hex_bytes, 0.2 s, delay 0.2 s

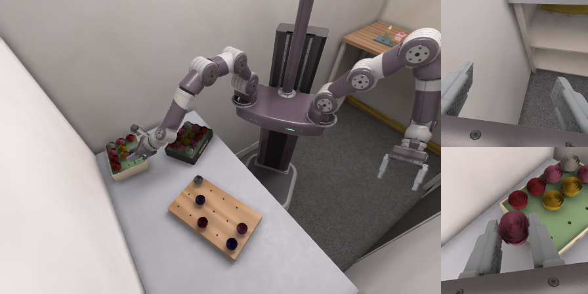R -421 738 589, -82 58 3, 4 1 100, 34. L 606 729 420, -37 65 -66, -62 35 70, 94. Base. Camera 904, -4 77 64, 100 5 0

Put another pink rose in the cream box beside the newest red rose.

7CE85C93A7A87FD83BA8F800800800800800800000800800800
